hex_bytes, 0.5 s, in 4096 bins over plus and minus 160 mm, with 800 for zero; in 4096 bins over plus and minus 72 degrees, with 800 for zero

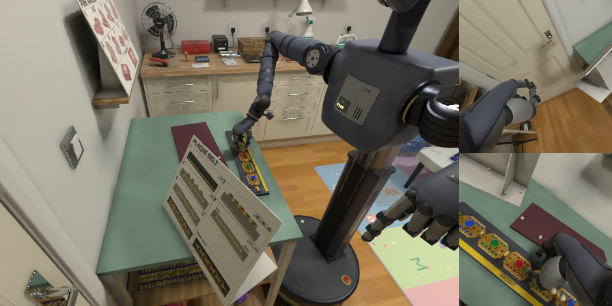R 78 662 885, 5 99 -14, -93 0 -37, 11, tips 15 28 124, 15 66 126, 6 43 72, -10 39 65, -21 39 58. L 275 305 207, 0 100 0, 93 0 37, 0, tips 33 -78 94, 28 -110 122, 5 -40 64, -10 -38 59, -22 -37 55. Base. Camera 718, 2 62 78, 100 -3 0

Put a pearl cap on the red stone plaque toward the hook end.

A33CFE7DE7F88A5800E0D80080080080080080080480D80B80080E8007F980280F800800800800800800FFF800800800800800800800800800800800800800800800800800800
